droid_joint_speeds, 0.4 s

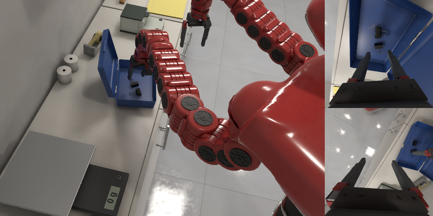R joints 26 35 -19 3 10 -38 38, 699 -134 224, 0 0 -100, 38 93 0, 80. L joints 22 31 -20 -2 -1 -23 11, 773 81 74, 28 -4 -96, 14 99 1, 51. Torso joints 701. Camera -160 711 1119, 51 -44 -74, -55 -83 11

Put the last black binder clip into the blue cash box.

[-0.01, 0.02, 0.00, -0.02, 0.02, 0.02, -0.01, 0.00, 0.23, 0.00, -0.13, 0.16, 0.01, -0.21, 0.04, 0.00, -0.002]
